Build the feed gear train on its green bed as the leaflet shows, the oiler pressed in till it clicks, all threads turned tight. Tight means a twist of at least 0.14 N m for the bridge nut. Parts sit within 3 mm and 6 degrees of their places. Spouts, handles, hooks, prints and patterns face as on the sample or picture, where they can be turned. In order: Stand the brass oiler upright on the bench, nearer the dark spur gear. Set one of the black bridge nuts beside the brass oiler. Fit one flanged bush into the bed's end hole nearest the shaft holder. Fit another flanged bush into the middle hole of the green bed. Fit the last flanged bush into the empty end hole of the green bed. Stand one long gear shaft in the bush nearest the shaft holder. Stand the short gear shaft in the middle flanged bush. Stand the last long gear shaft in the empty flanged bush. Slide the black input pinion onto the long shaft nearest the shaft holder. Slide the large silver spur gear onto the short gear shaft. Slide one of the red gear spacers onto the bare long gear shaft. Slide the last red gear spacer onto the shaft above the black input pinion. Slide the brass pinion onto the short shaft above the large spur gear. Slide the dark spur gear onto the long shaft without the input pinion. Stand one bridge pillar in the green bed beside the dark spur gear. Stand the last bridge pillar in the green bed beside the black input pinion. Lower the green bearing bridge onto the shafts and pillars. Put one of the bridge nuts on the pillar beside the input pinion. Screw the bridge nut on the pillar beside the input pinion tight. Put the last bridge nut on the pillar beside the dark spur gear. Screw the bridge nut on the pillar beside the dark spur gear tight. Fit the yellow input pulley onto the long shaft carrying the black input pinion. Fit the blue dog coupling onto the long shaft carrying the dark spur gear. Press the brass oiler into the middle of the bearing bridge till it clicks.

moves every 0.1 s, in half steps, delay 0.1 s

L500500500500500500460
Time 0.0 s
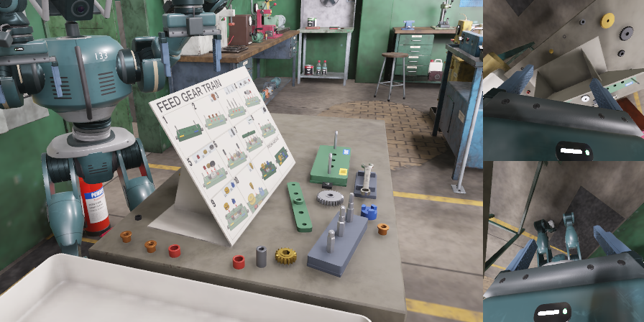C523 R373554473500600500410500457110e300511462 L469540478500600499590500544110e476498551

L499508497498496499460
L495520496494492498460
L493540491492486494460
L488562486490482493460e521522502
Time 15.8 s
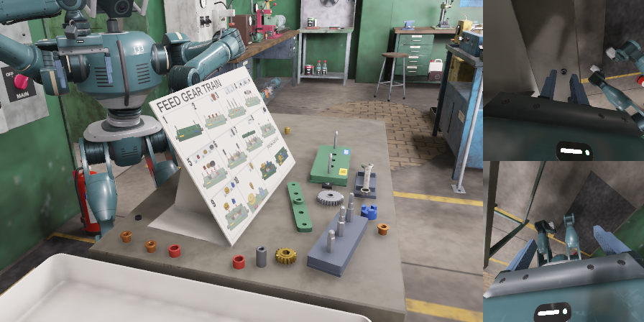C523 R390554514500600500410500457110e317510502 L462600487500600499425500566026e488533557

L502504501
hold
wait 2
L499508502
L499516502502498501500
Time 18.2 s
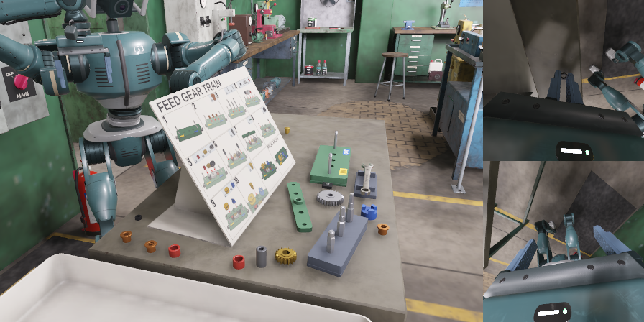C523 R390554514500600500410500457110e317510502 L463601488500600500422500563011e489533558

L547466579502484501500
L554488593502482501500e563476588
L556500598502480501500
L558504599502478501500
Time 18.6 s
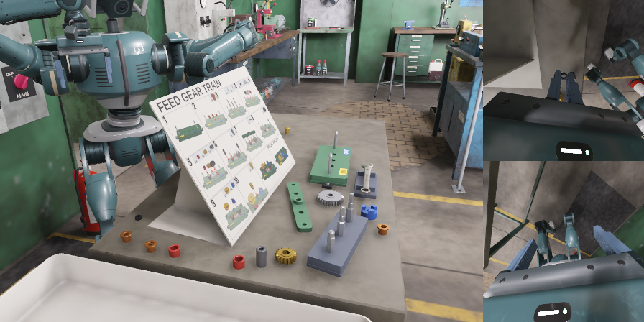C523 R390554514500600500410500457110e317510502 L474594506500600499415500552011e504526577

L563506596502478501500
L571506589500476500500
L580506577500476500500
L591506562503476499500e524514582
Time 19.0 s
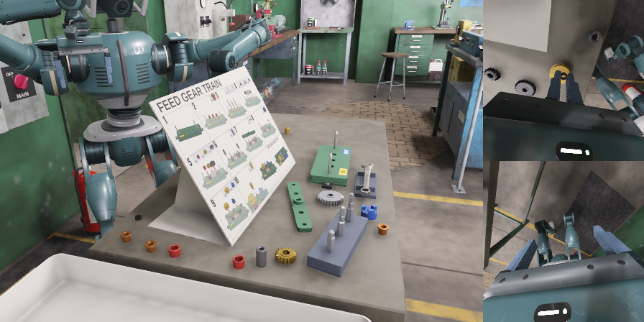C523 R390554514500600500410500457110e317510502 L486595523499600499408500539011e512528593

L602508546503478499500e516514565
L609508531501478498500e511516550
L611506521500478500500e507516534
L612506517500478500500e505512519
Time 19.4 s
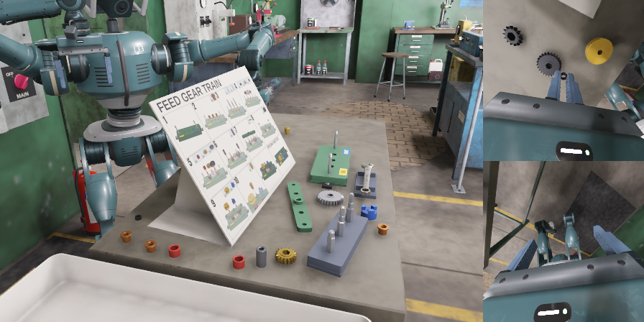C523 R390554514500600500410500457110e317510502 L509597534500600499402500521011e516532609

L614508514501480498500
L606512512501482498500
L593516511501484498500
L568520509499488497500
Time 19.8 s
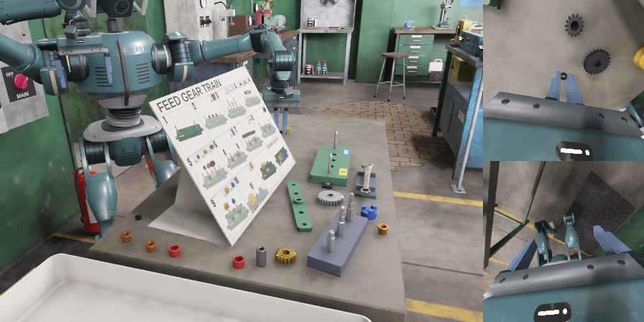C523 R390554514500600500410500457110e317510502 L532599537499600500400499507011e517535610

L537522505498490499500
L517518501
L504512500
L501506498501500498500
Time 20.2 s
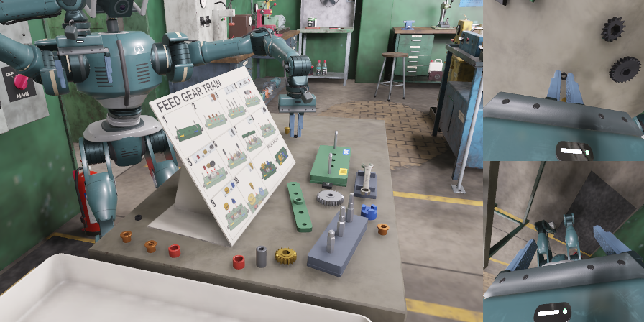C523 R390554514500600500410500457110e317510502 L540602538499600499400499501011e517537609

hold
hold
hold
L498502499
L498506499
